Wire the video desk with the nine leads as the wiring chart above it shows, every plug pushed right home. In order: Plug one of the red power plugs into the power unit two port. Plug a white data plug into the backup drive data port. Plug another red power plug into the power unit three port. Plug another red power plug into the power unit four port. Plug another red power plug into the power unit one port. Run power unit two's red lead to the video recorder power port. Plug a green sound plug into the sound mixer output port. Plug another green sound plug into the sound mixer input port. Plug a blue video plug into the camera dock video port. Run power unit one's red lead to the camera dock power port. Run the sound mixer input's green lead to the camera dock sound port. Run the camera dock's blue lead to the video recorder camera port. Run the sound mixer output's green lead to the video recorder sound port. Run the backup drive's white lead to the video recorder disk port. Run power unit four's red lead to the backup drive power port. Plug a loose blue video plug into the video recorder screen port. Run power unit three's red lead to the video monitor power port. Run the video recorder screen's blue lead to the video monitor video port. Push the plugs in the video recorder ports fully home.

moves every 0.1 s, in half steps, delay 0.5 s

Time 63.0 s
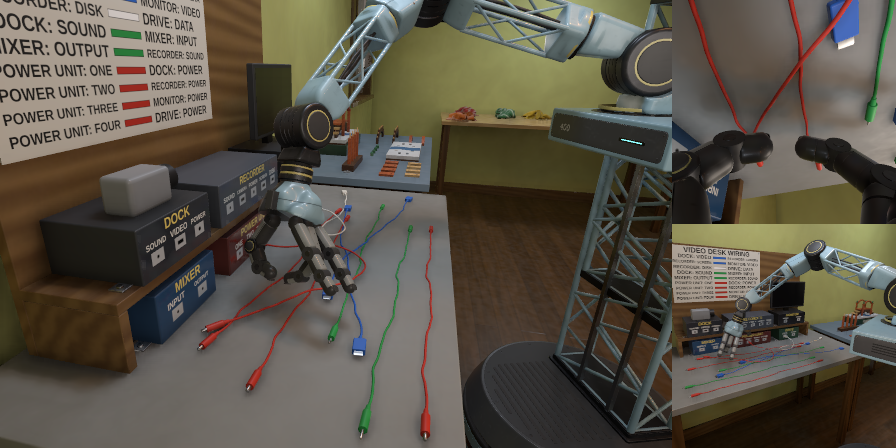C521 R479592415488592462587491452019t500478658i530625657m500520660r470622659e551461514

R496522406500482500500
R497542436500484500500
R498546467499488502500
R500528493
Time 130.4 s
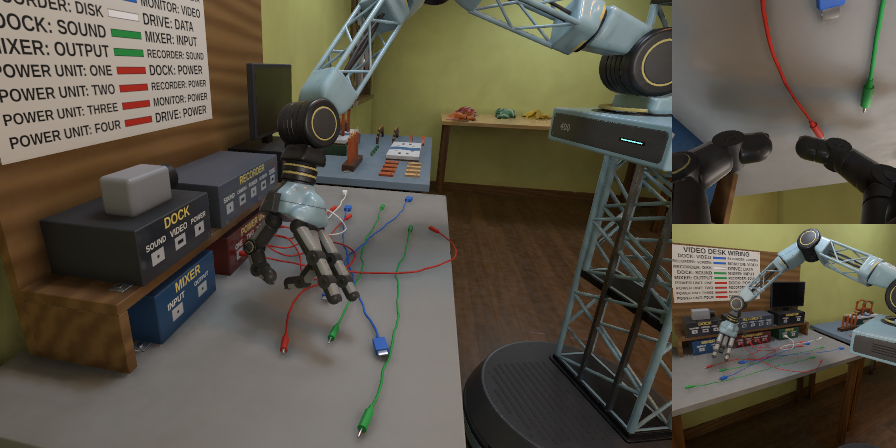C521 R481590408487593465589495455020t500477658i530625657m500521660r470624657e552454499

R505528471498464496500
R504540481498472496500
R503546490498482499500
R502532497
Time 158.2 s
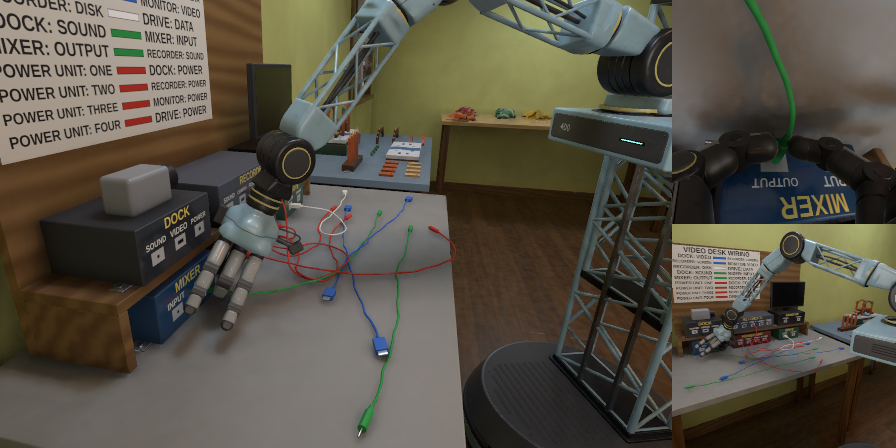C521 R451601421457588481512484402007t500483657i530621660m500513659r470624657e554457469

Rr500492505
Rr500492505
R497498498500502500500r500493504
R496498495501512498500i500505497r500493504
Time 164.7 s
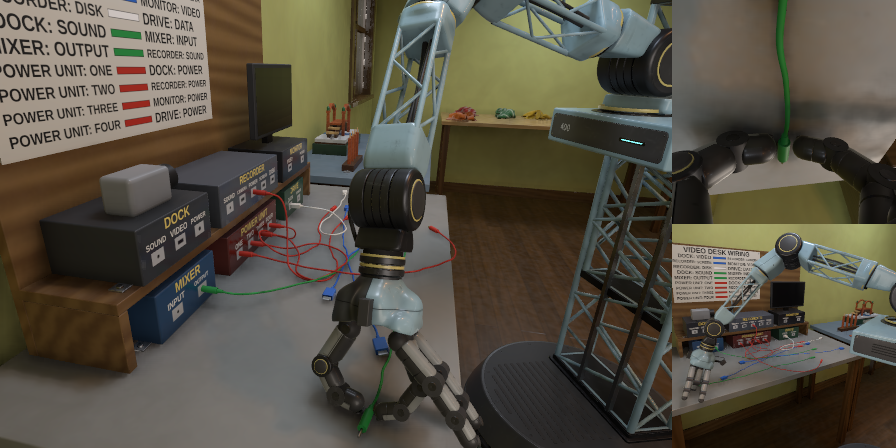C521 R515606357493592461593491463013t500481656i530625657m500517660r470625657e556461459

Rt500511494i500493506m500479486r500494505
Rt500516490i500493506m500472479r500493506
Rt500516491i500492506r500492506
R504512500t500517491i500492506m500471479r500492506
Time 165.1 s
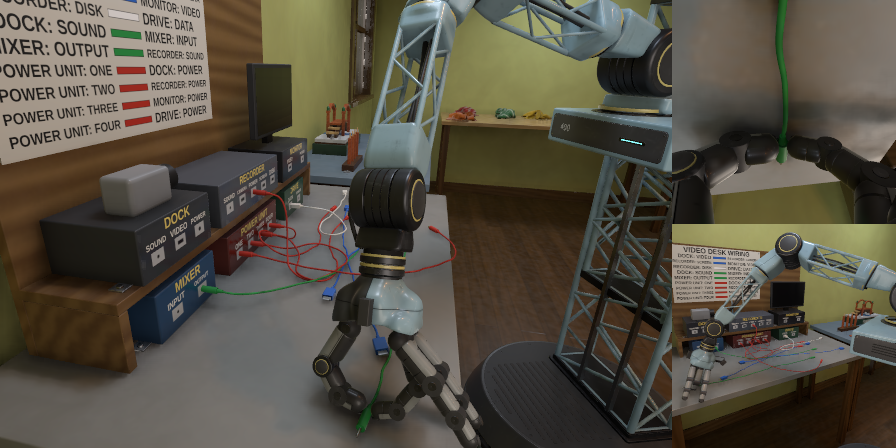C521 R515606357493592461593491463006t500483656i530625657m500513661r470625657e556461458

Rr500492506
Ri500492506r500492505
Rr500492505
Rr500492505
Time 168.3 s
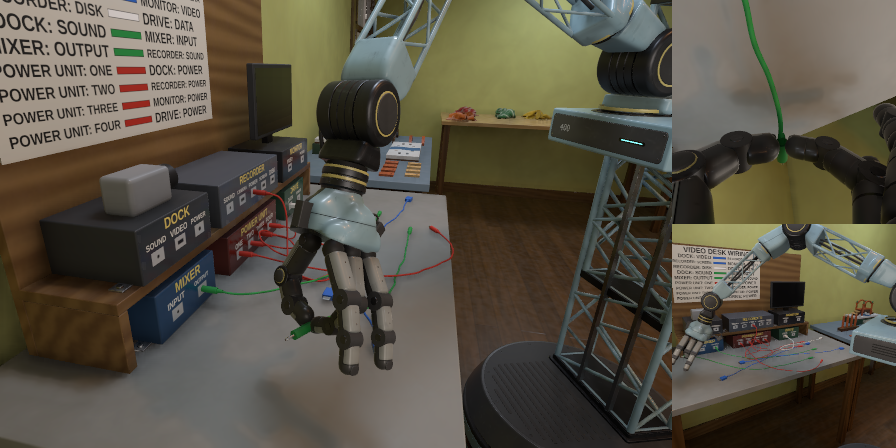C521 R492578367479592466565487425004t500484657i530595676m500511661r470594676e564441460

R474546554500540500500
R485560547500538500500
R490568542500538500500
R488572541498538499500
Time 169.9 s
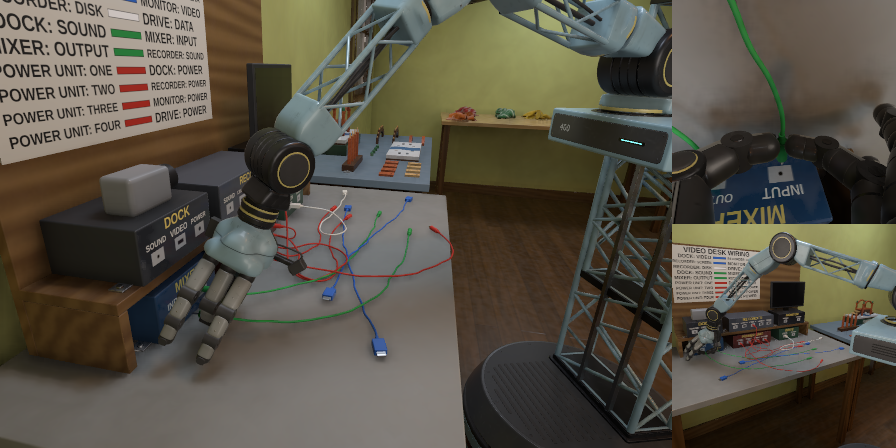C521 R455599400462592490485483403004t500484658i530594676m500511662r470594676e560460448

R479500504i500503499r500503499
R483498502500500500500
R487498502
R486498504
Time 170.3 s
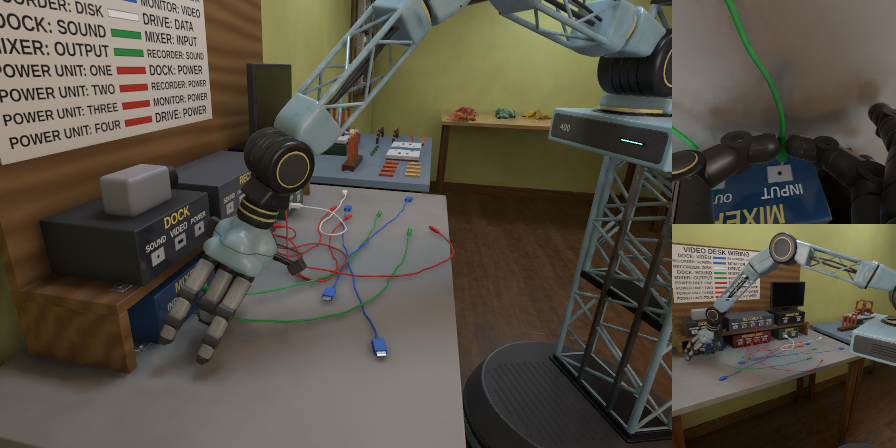C521 R454599400462592490484483403004t500484658i530591678m500511662r470591678e560461448

R488500505
R489498503t500511494m500483489
R490494501t500512493m500480487
Rt500514491m500477484
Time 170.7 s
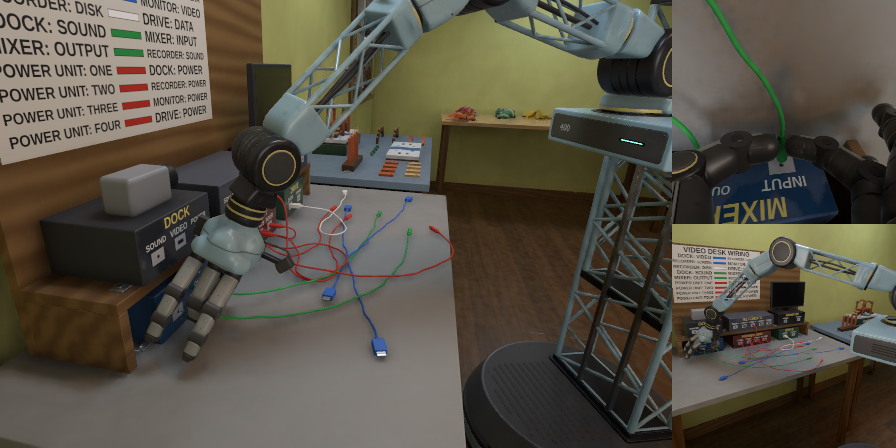C521 R449598401462592490484483403004t500484658i530594677m500511662r470594677e558465450

Rt500516490m500475482
Rt500518488m500472479
Rt500520487m500470477
R494500503500498500500
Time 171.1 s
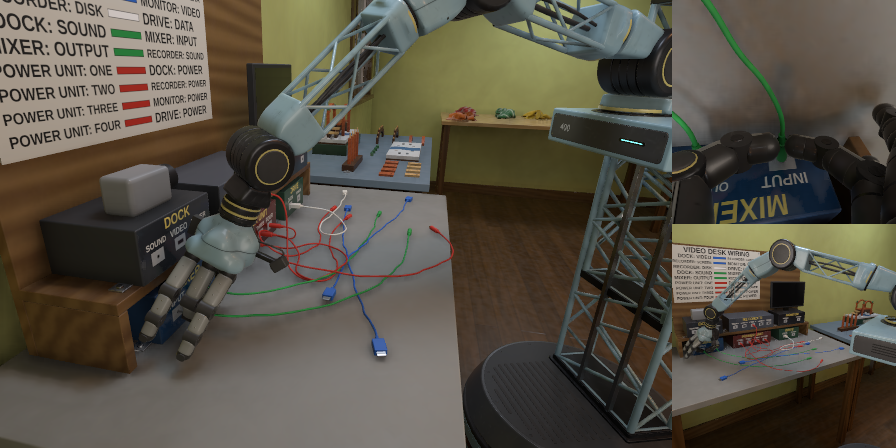C521 R448598401462592490484483403004t500484658i530594677m500511662r470594677e558466450

R493500505500496500500
R492502507500492500500
R493500505
hold
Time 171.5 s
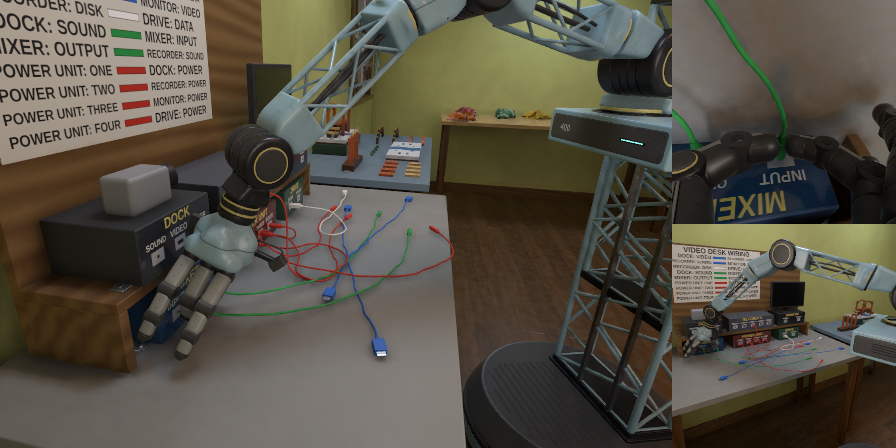C521 R448598401462592490484483403004t500484658i530594677m500511661r470594677e558466450

hold
hold
hold
R496500502t500517488m500472479
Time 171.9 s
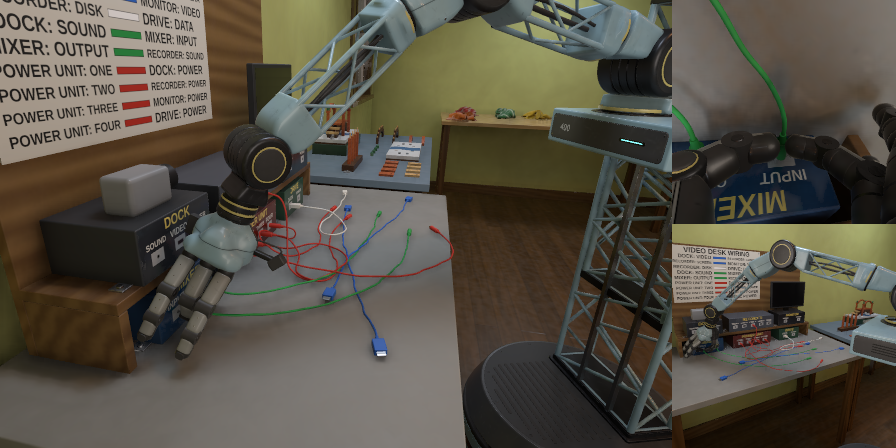C521 R447598402463592489488483402004t500484658i530594677m500511662r470594677e556467452

R498500499t500508495m500486492
Rt500499500m500499500
Rm500501500
R499498502t500499500
Rt500499500m500502500
Rt500497500m500503500
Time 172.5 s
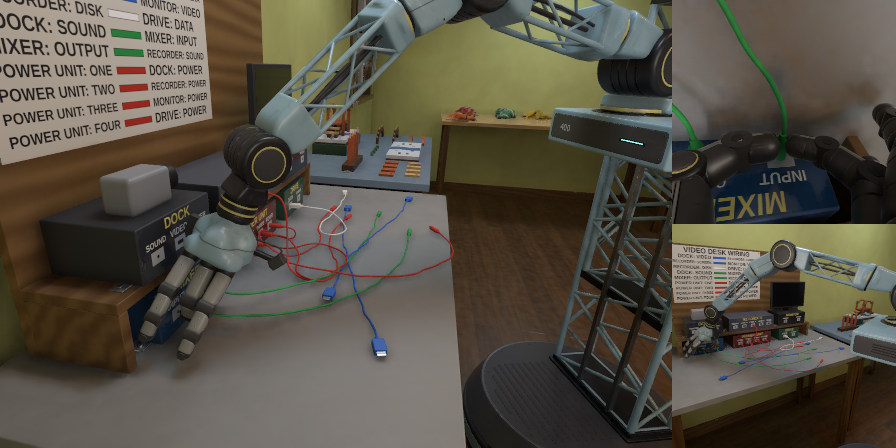C521 R447598402463592489488483402004t500484658i530594677m500511662r470594677e557467452

Rt500495500i500513494m500507499r500513493
Rt500493500i500517491m500508499r500519489
Rt500496500i500521487m500506499r500520488
Rt500499500i500517487r500517488
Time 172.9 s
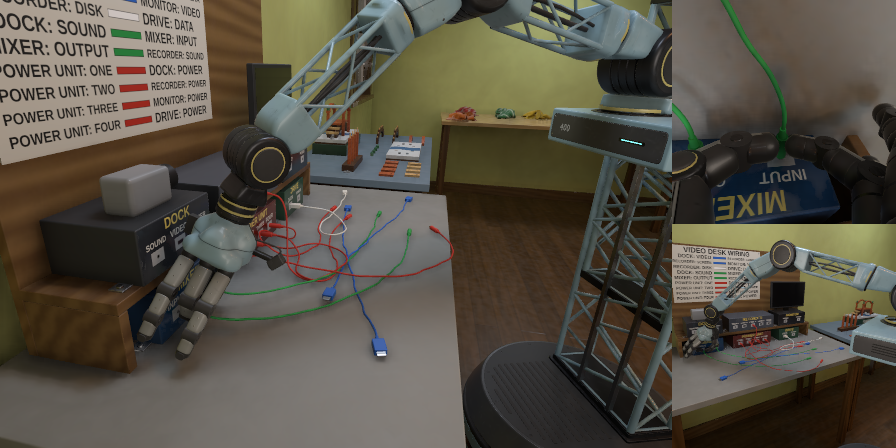C521 R447598402463592489488483402005t500483658i530594677m500512662r470594677e557467452

R500502500501496503500i500513490r500512491
R498508499500486507500i500508494r500508494
R498512499502476513500t500504500i500505496m500497500r500505496
R496514502502472517500t500505500m500495500
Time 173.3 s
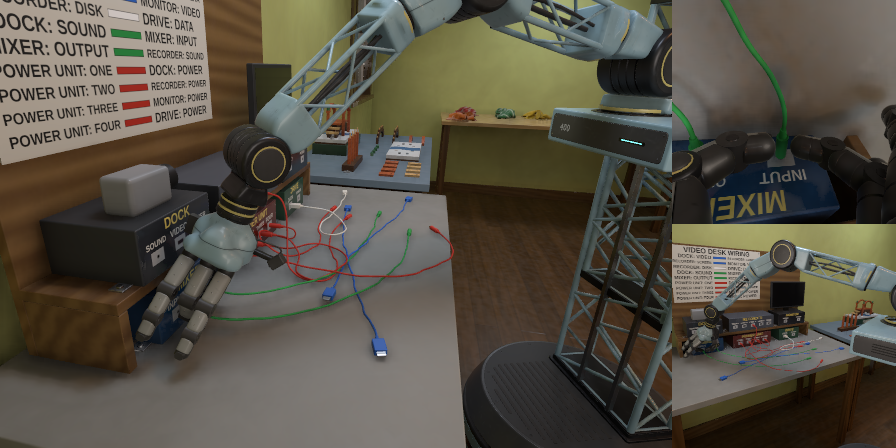C521 R447598402463592489488483402015t500479658i530605672m500517661r470605671e557467452

R498510499500474516500m500495500
R498506499500484509500t500504500m500495499
Rt500503500m500495499
Rt500499500m500498499
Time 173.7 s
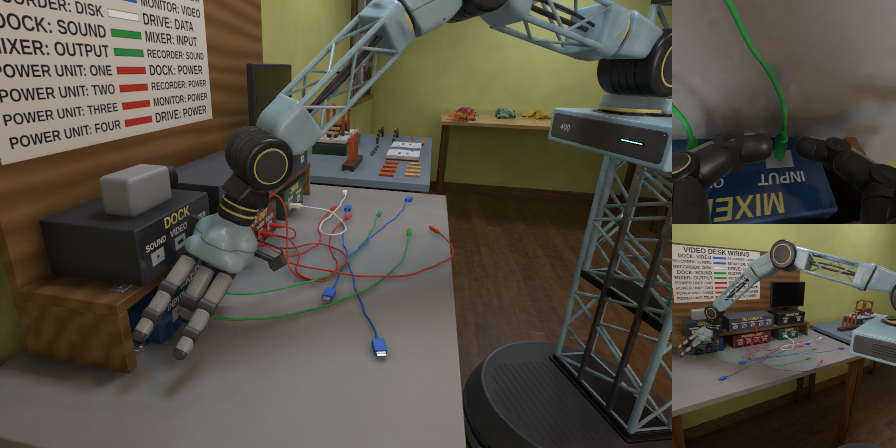C521 R447599401461591487492483402019t500478658i530623658m500520660r470623659e556467453

R499500502t500506495i500498502m500486492r500497503
Rt500513491i500494505m500476484r500493506
R497500501t500517488i500491508m500472480r500491507
R497500501t500517490i500492507m500474482r500492506
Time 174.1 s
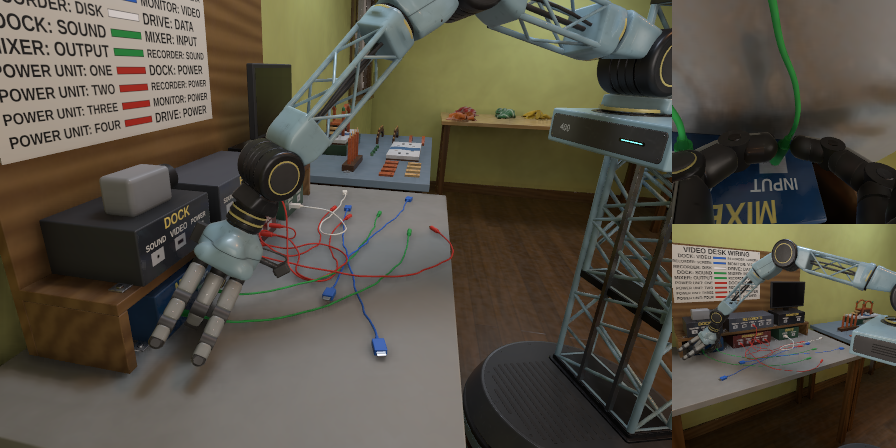C521 R446601401455587481511484402010t500482658i530624658m500515660r470625657e555466456

Rt500518490i500492506m500473483r500492506
R497498501i500493505r500492505
Ri500495503r500492505
Rm500473482r500492505
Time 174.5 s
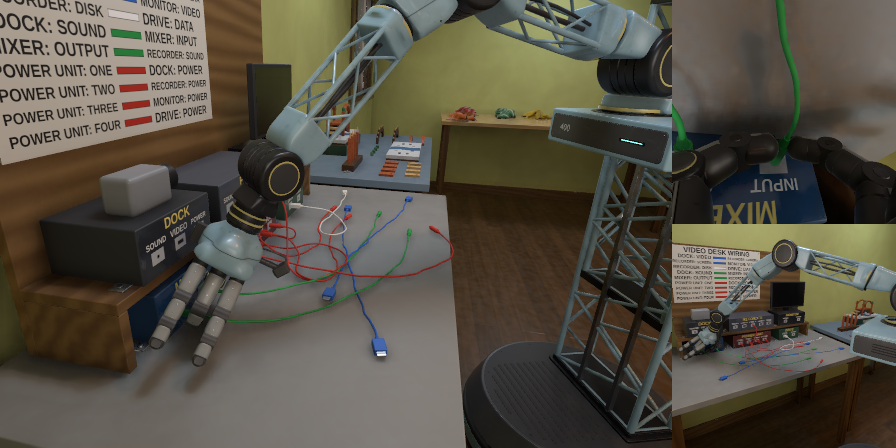C521 R446601401455587481511484402006t500483656i530620661m500512659r470620661e555466456

Ri500502499r500492505
R496498500499502497500r500492505
R497498498499508495500
R495498497500512493500
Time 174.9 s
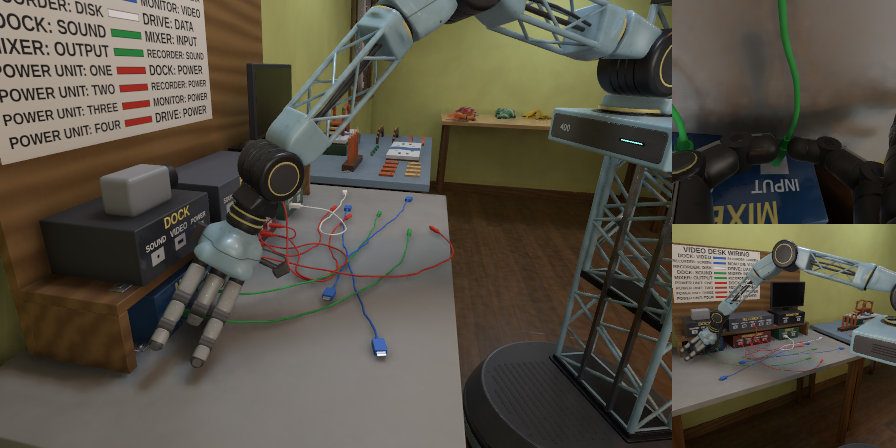C521 R446601401455587481511484402005t500484657i530609670m500512659r470611667e555466456

R493498496500510496500
R491498500499506497500
R487496502
R483496502
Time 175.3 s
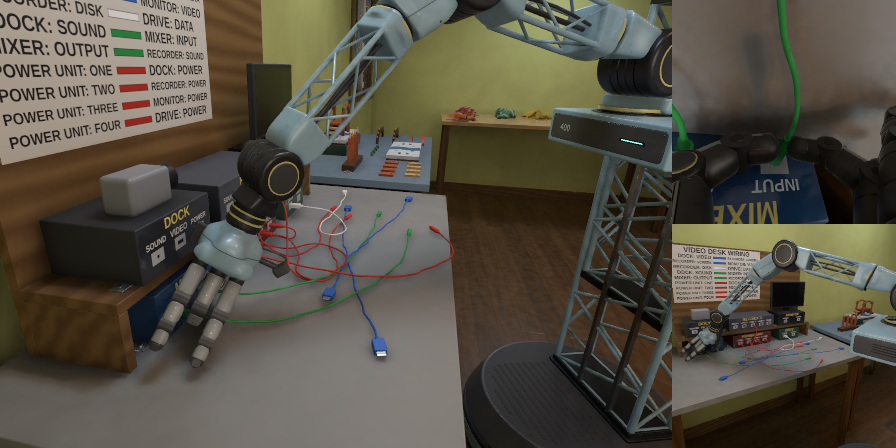C521 R446601401456588481509483402005t500484657i530606672m500512659r470601674e555467456

R481496501500500500500
R478496501
Ri500501499m500472481r500499500
hold
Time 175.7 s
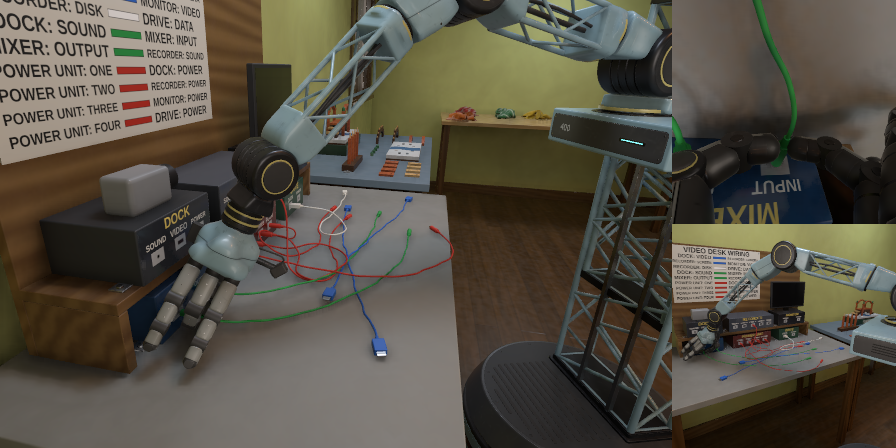C521 R446601401458589484502483402005t500484656i530607671m500512659r470599675e555468455

hold
R493498500t500511494i500502498m500480489r500499500
R498500499t500503499i500503498m500494498r500501500
R500500500t500499500i500503498m500499500r500501500
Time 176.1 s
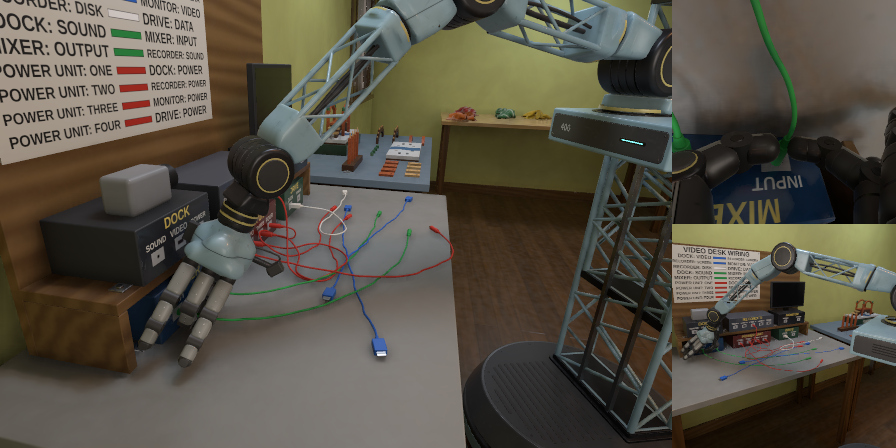C521 R444601401458589484502483401005t500484656i530607671m500512659r470599675e555469455

Rm500500499
R497502501t500499499m500500499
hold
Rt500496500m500502500
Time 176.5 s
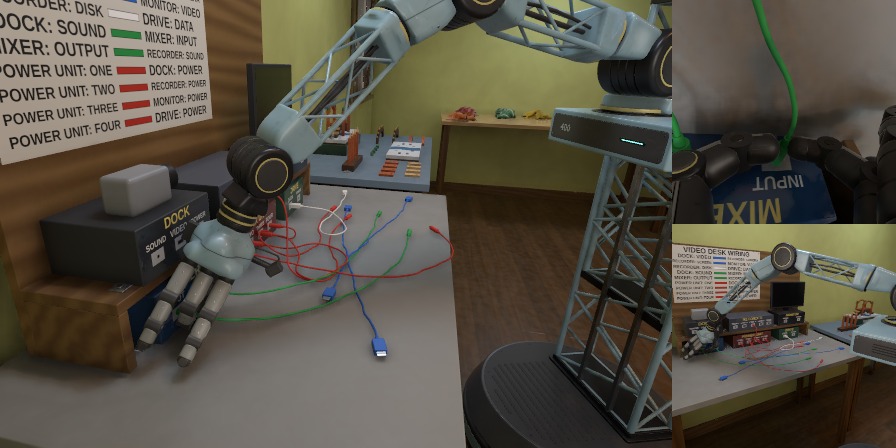C521 R444601401458589484502483402005t500484657i530602674m500512659r470597675e555469455

Rt500494501i500512492m500505501r500511494
Rt500494502i500510494m500506501r500515491
Rt500498501i500515489r500515491
R502496501i500508494m500502500r500512491
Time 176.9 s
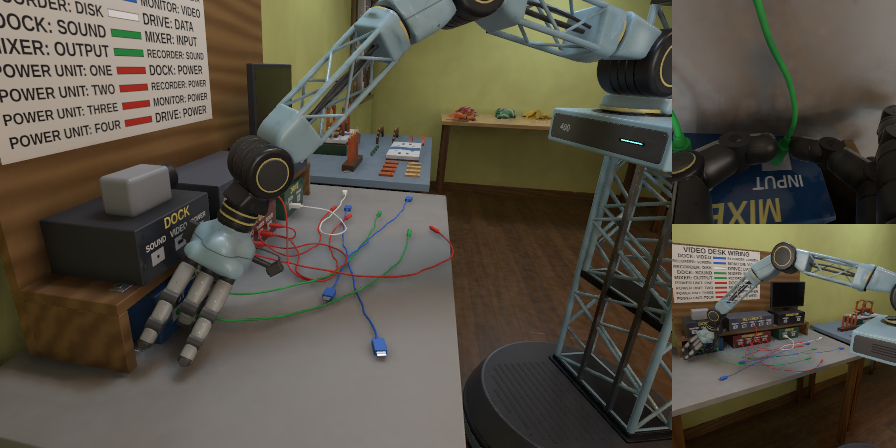C521 R444601401458589484502483402009t500482656i530602674m500515659r470598675e555469455

R508484498i500509493r500511492
R518468497500498500500t500499500i500508493m500501500r500509492
R536450498500488500500t500496500m500504500r500506495
R546444503501478498500i500504496m500504500r500504497
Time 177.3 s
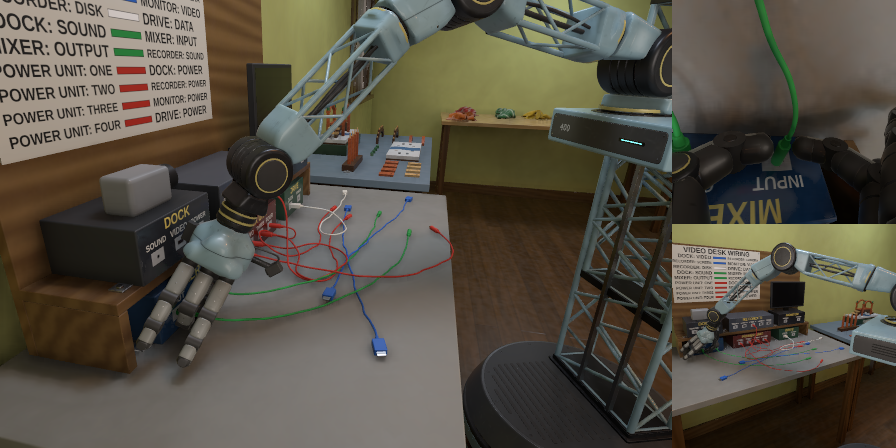C521 R444601401458589484502483402019t500477657i530610669m500520660r470610669e555469455

R548456513503470499500i500505496
R546476520503462499500r500502498
R543492525501460498500
R542498531501460498500t500499501i500501499
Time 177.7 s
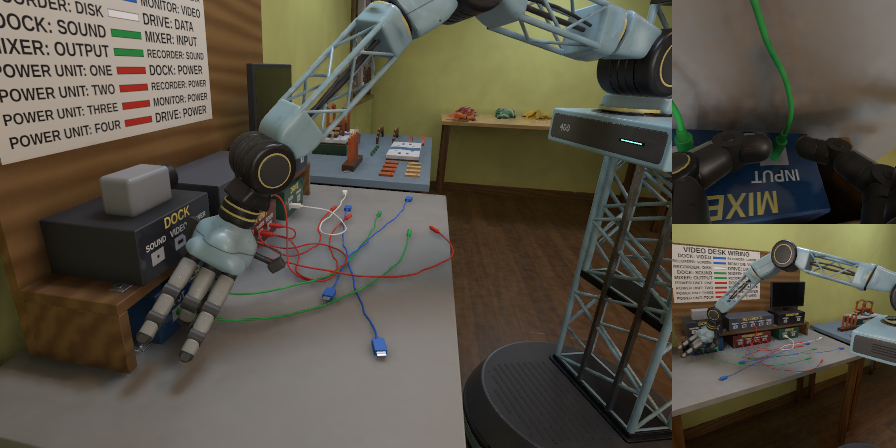C521 R447597401458589483504483402021t500477657i530621660m500521660r470621660e556461456

R544504532501460498500r500503497
R547508531501460498500
R553510540501460498500
R563510547501460498500
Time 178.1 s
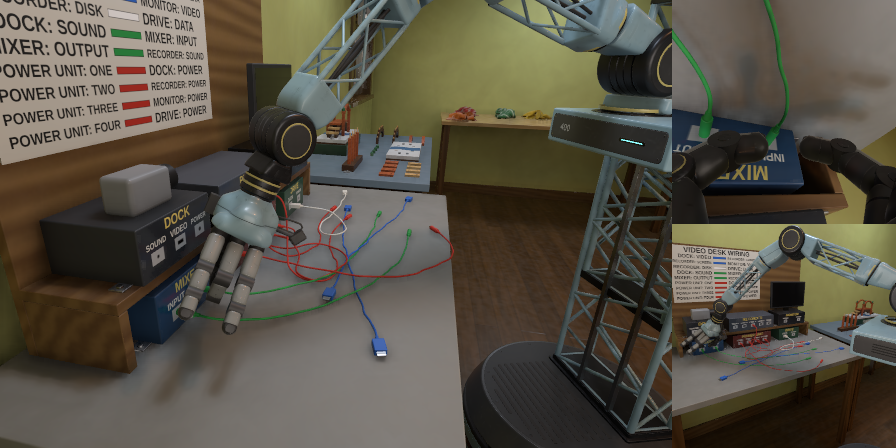C521 R457589403463589475527485405028t500474657i530624657m500525660r470623658e556451471

R574504552501460498500
R581500556501460498500
R576494553501458498500
R566494547501458498500
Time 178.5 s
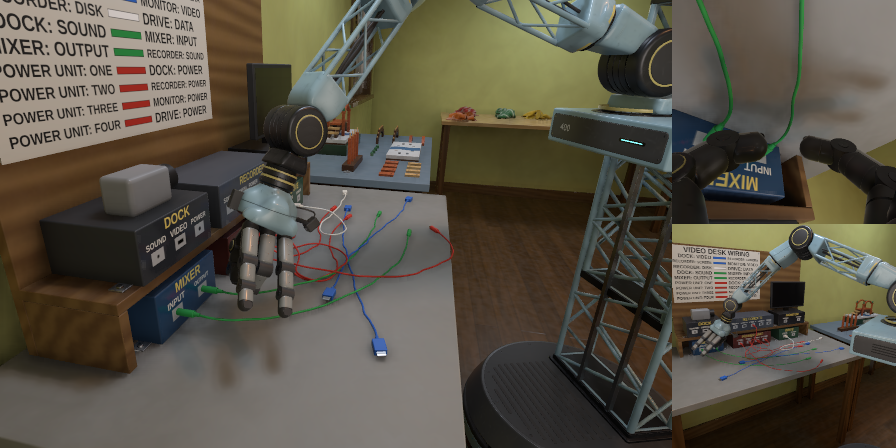C521 R467590410471590467553486416029t500473658i530625657m500525660r470622659e553451490

R553494540501460498500
R547496534503460499500
R543498534502460501500
R539504532500460500500
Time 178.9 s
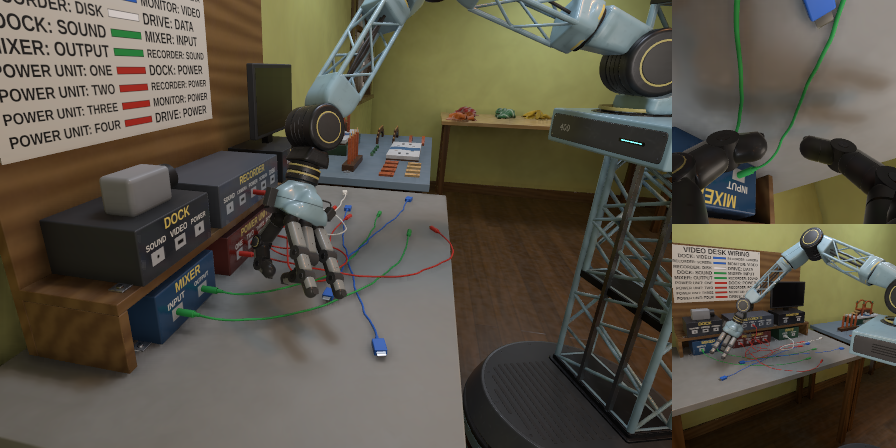C521 R480591419480590462572487432029t500472658i530625657m500525660r470622659e554449505

R536516530501460498500
R530526524501462498500
R522542515500470500500
R513548510500480500500
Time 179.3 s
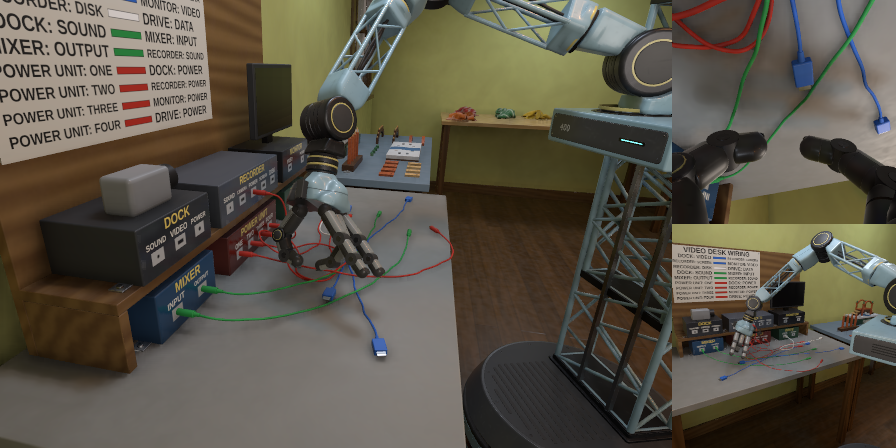C521 R493589427491591460589489456029t500472658i530625657m500525660r470622659e556451523

R504534505
hold
R500500500500500500500
hold
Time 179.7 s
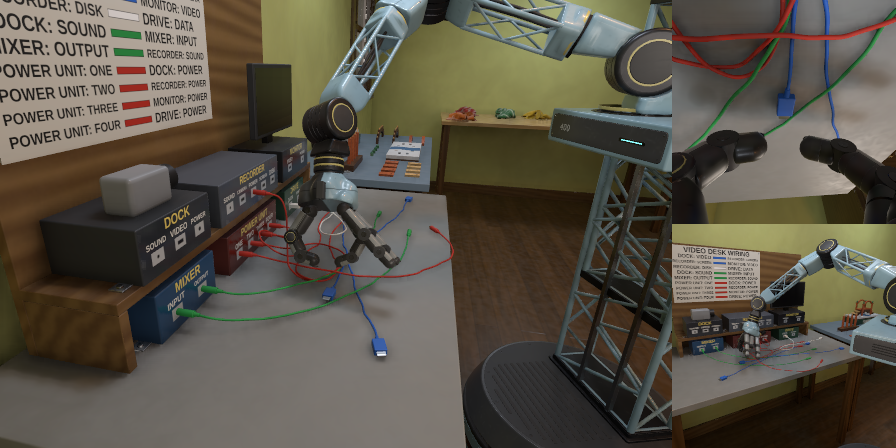C521 R502593434504591459598490486029t500472658i530625657m500525660r470622659e555462535

hold
R503516499
R505534499
R504540498
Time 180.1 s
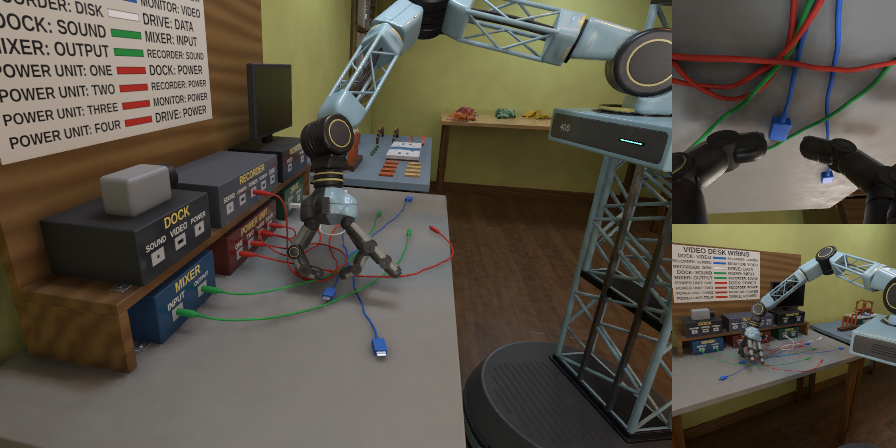C521 R503599435506591460599490492029t500472658i530625657m500525660r470622659e554466536

R501530498
R502518501
R502512501t500502500m500498500r500502498
R503514502t500504501m500495500
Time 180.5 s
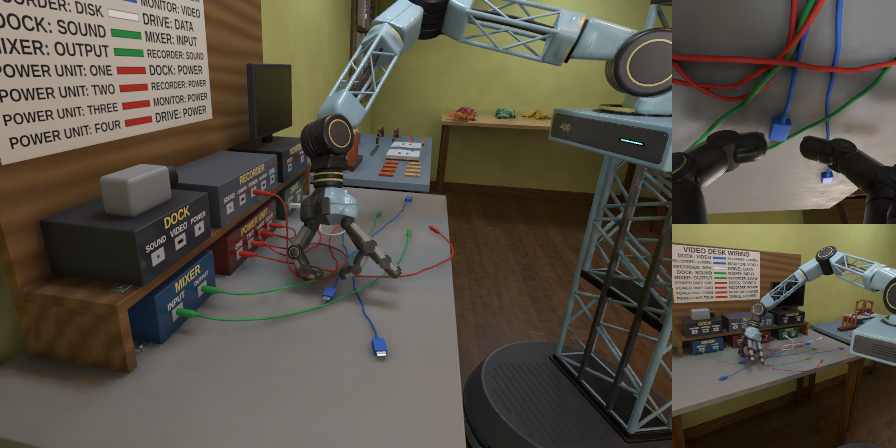C521 R503601435507591460599489492029t500472658i530625657m500525660r470622659e554468535

R503514502
Rm500495500r500503497
Rt500502502m500495500
Rm500495500
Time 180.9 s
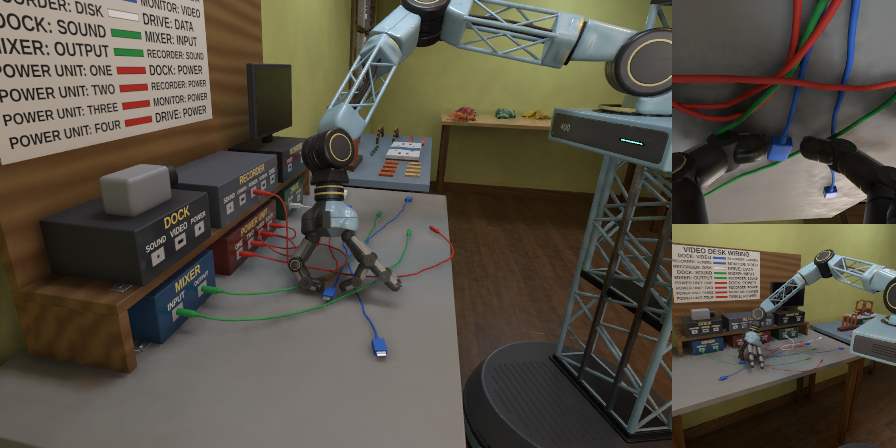C521 R503606434506591460599490492028t500473657i530625657m500525660r470622659e553470534

Rt500502502m500499500
Rt500505498i500497503m500489494r500502498
R507514500t500512495i500494506m500478487r500499501
Rt500518491i500493506m500470480r500495504
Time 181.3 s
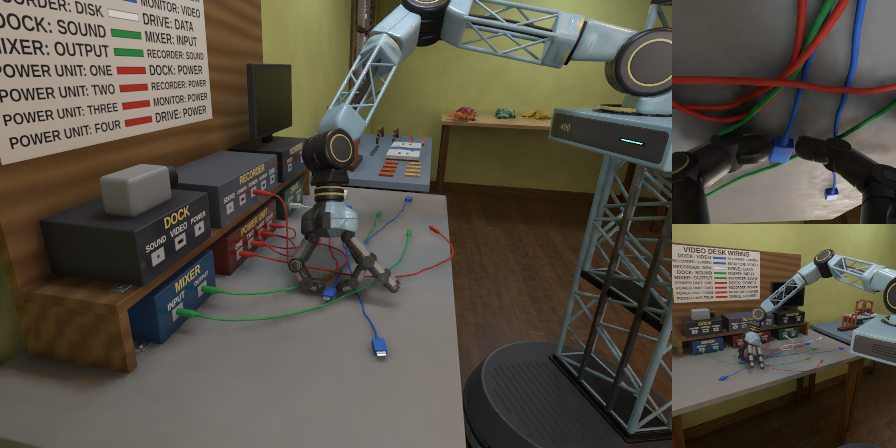C521 R502606434505591460599491492020t500476656i530625657m500520660r470621660e553470534

Ri500492506r500493505
Rt500519491i500492506m500471481r500492506
Ri500492506r500492505
Ri500492506m500471481r500492505
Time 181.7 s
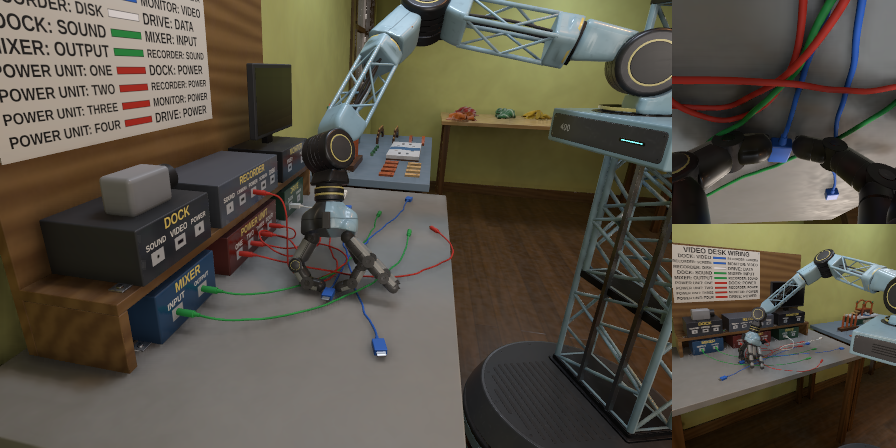C521 R502606434505591460599491492016t500477656i530625657m500517660r470621661e553470534

Rr500493504
Rt500520490i500492506r500493504
Rm500470480r500493504
hold
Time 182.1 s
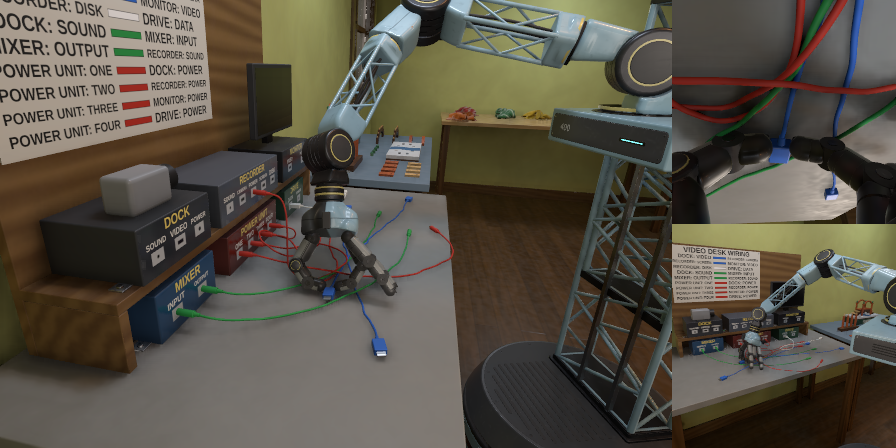C521 R503606434506591460599490492014t500477656i530619662m500515659r470612667e553470534

Ri500492506r500496502
R505506499
R505498499
R501488498t500521489i500492506r500498501
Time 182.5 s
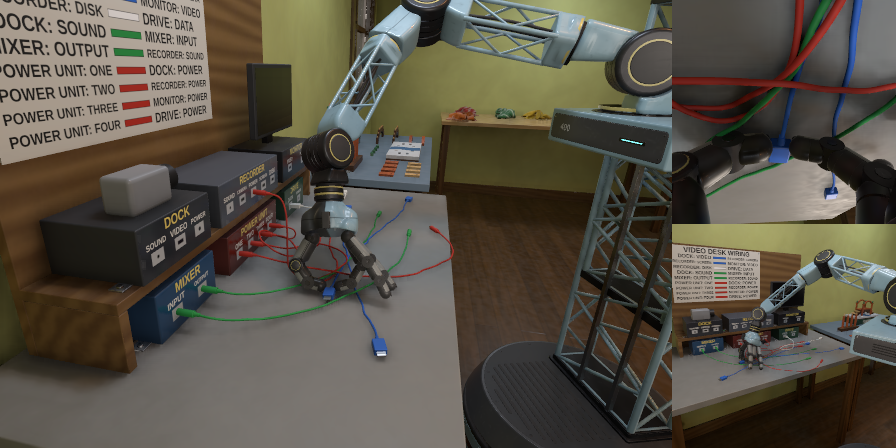C521 R503606434506591460599490492014t500477657i530617663m500515659r470604672e553471534

R498474499i500492505m500469479r500498501
R500458500t500519489m500471480r500498501
R502450501t500516491i500496503m500475484r500496501
R500466500t500512494i500492505m500480488r500495502
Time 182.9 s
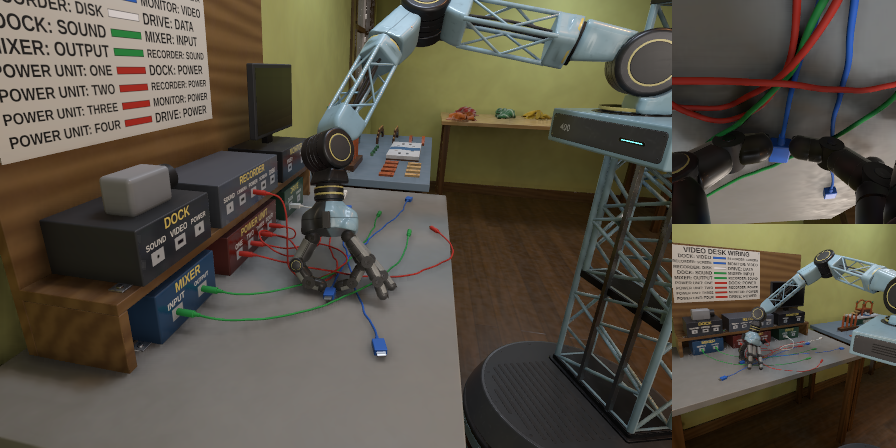C521 R503606435507591460599489492014t500478657i530615665m500515660r470598675e553470534

R500488500t500510495i500493504m500484491
Ri500499501
Ri500502499r500500499
R500496500
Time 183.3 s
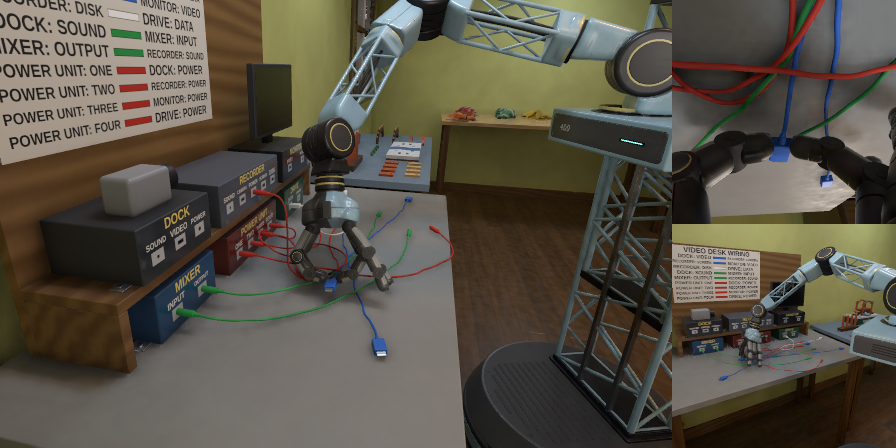C521 R503598434506591460599490492014t500478658i530606671m500515661r470595676e555465536

R497478498500504500500i500503498r500502499
R492458493500510500500
R477444475502522501500
R459444456502530501500t500511494i500500499m500482490r500501500
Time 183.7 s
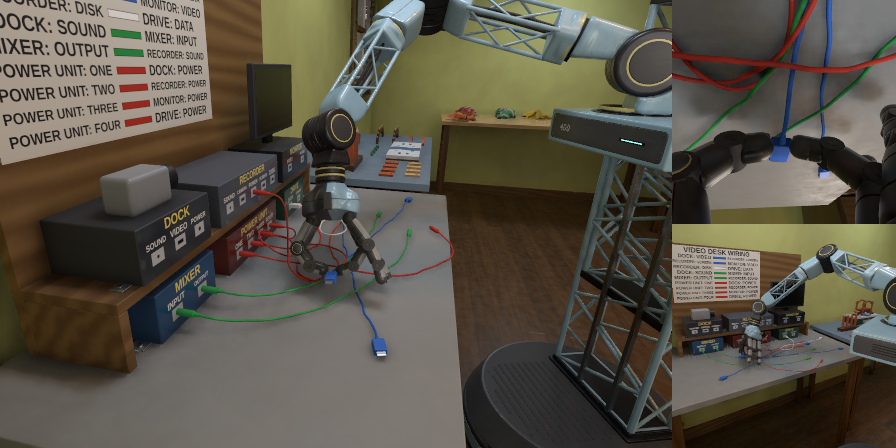C521 R503596434506591460599490492014t500478658i530602674m500515661r470592678e555464536

R447454447501536503500t500513493i500499500m500479488
R447470451501538503500t500515492i500497501m500477485
R454478460501538503500t500517491i500494503m500474483
R460480466501538503500t500519489i500494503m500471480
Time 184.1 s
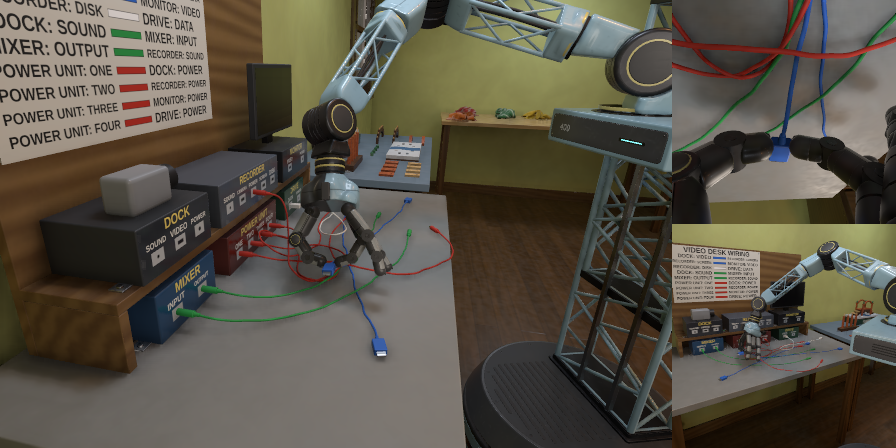C521 R502590433504591459599490487014t500478658i530605672m500515661r470594676e556460536

R466478471501538503500t500520488i500494503m500469478
R470480476501538503500i500496502
R474482476502538504500i500497501
R476482477502538504500
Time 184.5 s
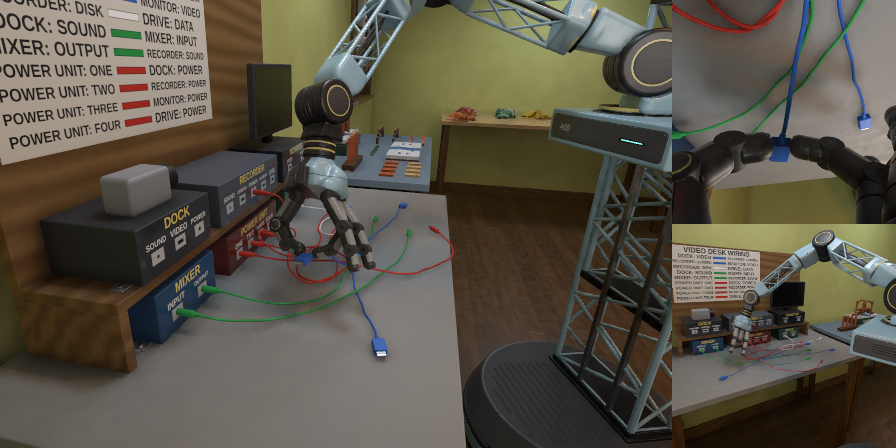C521 R490582422491592461590491458014t500478658i530602673m500515661r470595676e556448519

R479482476503538502500
R481484480503540502500
R482484478503540502500
R483482477503538502500
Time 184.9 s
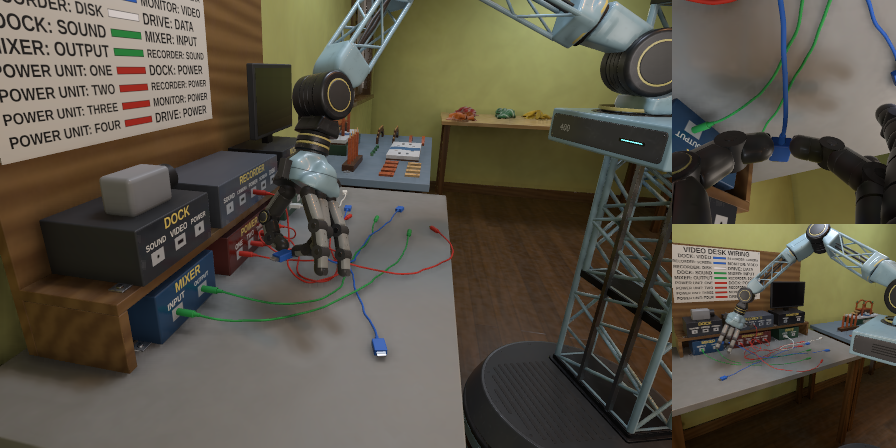C521 R483578417479592466575493434013t500478658i530596676m500515661r470595676e559438503

R483484477503538502500
R485486478503538502500
R485486478503538502500
R481486480504538500500
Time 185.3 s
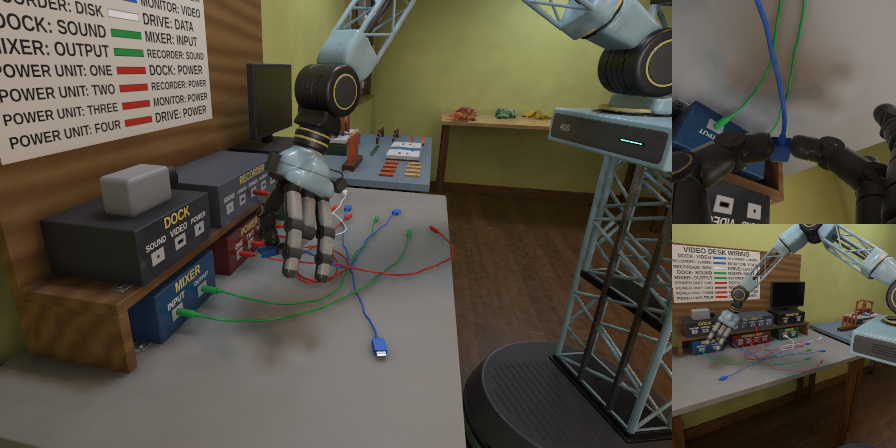C521 R478574413470592475553494416013t500478658i530595676m500515661r470595676e564430483

R478490483504538500500
R472494484504538500500
R461496487504538500500
R450500495503536499500
